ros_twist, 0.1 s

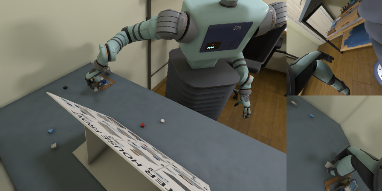R 115 -611 839, 0 0 -100, -6 -100 0, 4, tips 12 27 104, 13 50 105, 6 37 54. L 174 250 571, -1 0 -100, -100 0 1, 81, tips 13 10 103, 18 -89 104, 3 -90 105. Base. Camera 692 -418 1286, -73 6 -68, 12 99 -4

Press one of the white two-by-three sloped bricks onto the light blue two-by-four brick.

right_twist: {linear: {x: -0.091, y: 0.012, z: 0.051}, angular: {x: 0.01, y: 0.00, z: 0.94}}
right_gripper: {position: 0.000}
right_thumb: {thumb_x: 0.000, thumb_y: 0.000, thumb_z: 0.000}
right_index: {index_x: 0.000, index_y: 0.000, index_z: 0.000}
right_middle: {middle_x: 0.000, middle_y: 0.000, middle_z: 0.000}
left_twist: {linear: {x: 0.000, y: 0.000, z: 0.000}, angular: {x: 0.00, y: 0.00, z: 0.00}}
left_gripper: {position: 0.081}
left_thumb: {thumb_x: 0.000, thumb_y: 0.000, thumb_z: 0.000}
left_index: {index_x: 0.000, index_y: 0.000, index_z: 0.000}
left_middle: {middle_x: 0.000, middle_y: 0.000, middle_z: 0.000}
cmd_vel: {linear: {x: 0.000, y: 0.000}, angular: {z: 0.00}}
